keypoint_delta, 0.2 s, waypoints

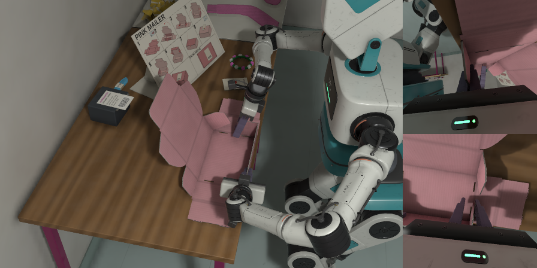R 129 1212 1249, -26 97 4, 22 2 97, 29. L 151 1206 1046, 20 43 88, -97 -1 22, 3. Base. Camera 1247, 0 70 71, 100 0 0

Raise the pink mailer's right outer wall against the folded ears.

R500509502507502525497500481 L501507499504499500495498502 B500500500
